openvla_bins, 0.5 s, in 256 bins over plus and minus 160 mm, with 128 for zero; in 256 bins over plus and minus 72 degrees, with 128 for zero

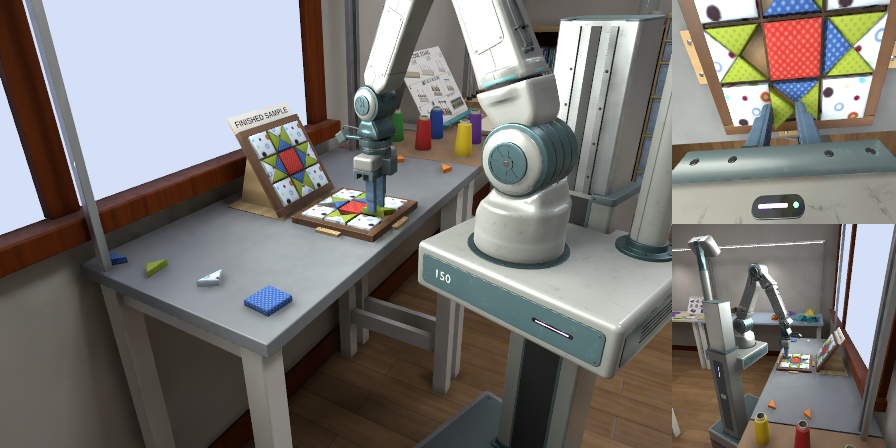R 89 -44 1090, 4 91 41, 55 -36 75, 27. Base. Camera 1300, -4 -91 -41

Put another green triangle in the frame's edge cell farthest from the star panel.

129 133 132 128 128 128 48 128 128 128
